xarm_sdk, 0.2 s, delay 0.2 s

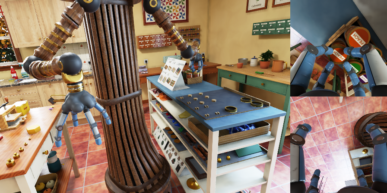R 376 -507 154, 0 0 -100, 0 100 0, 195, tips 0 -110 179, 109 0 179, 0 109 179, -109 0 179. L 57 867 129, 0 1 -100, -46 -89 -1, 50, tips 0 34 178, 34 -1 179, 0 -35 179, -36 -1 179. Base. Camera 1030 -732 505, -71 62 -33, 68 73 -9
right.set_servo_cartesian([375.7, -507.4, 154.2, 179.9, -0.1, -180.0])
right.set_gripper_position(850)
right.move_thumb(0.0, -109.6, 178.9)
right.move_index(109.4, 0.0, 179.0)
right.move_middle(0.0, 109.4, 179.0)
right.move_ring(-109.4, 0.0, 179.0)
left.set_servo_cartesian([56.7, 867.1, 128.6, -179.6, 0.0, -27.1])
left.set_gripper_position(216)
left.move_thumb(0.0, 34.1, 178.3)
left.move_index(34.2, -1.1, 178.6)
left.move_middle(-0.3, -35.2, 178.8)
left.move_ring(-35.9, -0.6, 178.6)
base.move(0.0, 0.0, 0.0)

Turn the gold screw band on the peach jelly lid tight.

right.set_servo_cartesian([375.7, -506.8, 154.7, 180.0, -0.1, -180.0])
left.set_servo_cartesian([55.3, 865.8, 128.9, -180.0, 0.0, -60.4])
left.set_gripper_position(194)
left.move_thumb(0.0, 32.0, 177.4)
left.move_index(29.2, 0.1, 176.4)
left.move_middle(-0.1, -29.6, 176.8)
left.move_ring(-30.6, -0.2, 176.7)
base.move(0.0, -0.1, 0.0)
